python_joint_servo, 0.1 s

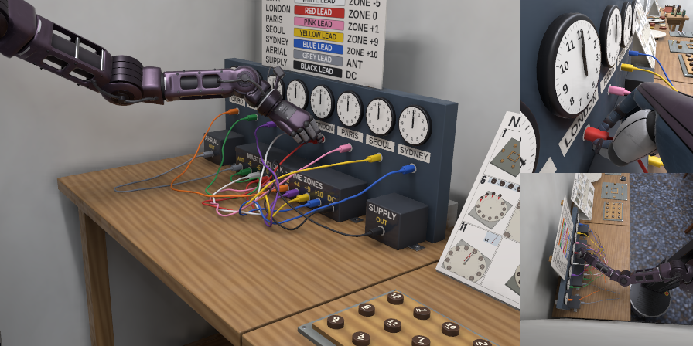R joints 35 48 102 53 -65 -43 83, 69 -816 140, 19 -63 -76, -96 -29 0, 1, tips 11 29 104, 13 50 105, 6 37 56, -8 34 50, -18 33 45. Torso joints 721. Base. Camera -1183 -296 492, 91 -28 -31, -30 -95 0
arm.servo_j([0.605, 0.835, 1.788, 0.921, -1.140, -0.749, 1.444])
arm.gripper.move(0.001)
arm.move_thumb(0.011, 0.029, 0.104)
arm.move_index(0.013, 0.050, 0.105)
arm.move_middle(0.006, 0.037, 0.056)
arm.move_ring(-0.008, 0.034, 0.050)
arm.move_little(-0.018, 0.033, 0.045)
torso.move(0.721)
base.move(0.000, 0.000, 0.000)

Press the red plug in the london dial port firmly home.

arm.servo_j([0.582, 0.874, 1.783, 0.823, -1.179, -0.734, 1.523])
arm.gripper.move(0.000)
arm.move_thumb(0.015, 0.050, 0.095)
arm.move_index(0.018, 0.025, 0.093)
arm.move_middle(0.006, 0.037, 0.054)
arm.move_ring(-0.008, 0.034, 0.049)
arm.move_little(-0.018, 0.033, 0.044)
